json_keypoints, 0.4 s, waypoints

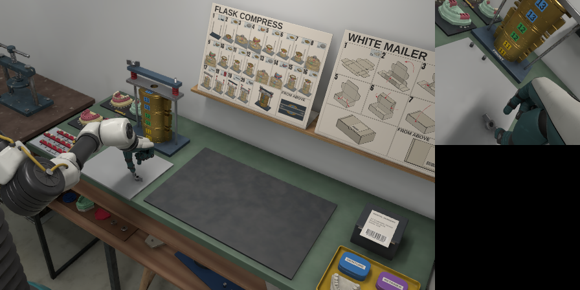R 375 -445 73, 0 0 -100, 100 -5 0, 13, tips 15 27 124, 15 66 125, 6 44 74, -10 40 66, -21 39 60. Base. Camera -558 -965 934, 78 22 -59, 30 -95 5
{"arm": {"points": [375.1, -445.4, 193.1, 358.3, -444.2, 73.2, 391.3, -445.9, 73.1], "thumb": [15.0, 27.2, 124.4], "index": [15.4, 66.4, 125.1], "middle": [6.5, 44.0, 74.2], "ring": [-10.0, 40.3, 66.0], "little": [-21.4, 39.2, 59.7]}, "base": [0.0, 0.0, 0.000]}

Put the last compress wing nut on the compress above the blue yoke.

{"arm": {"points": [377.9, -444.7, 148.2, 361.2, -443.6, 28.3, 394.2, -445.3, 28.2], "thumb": [14.8, 27.0, 124.7], "index": [14.5, 66.3, 125.6], "middle": [6.4, 43.9, 74.2], "little": [-21.0, 39.2, 58.9]}}
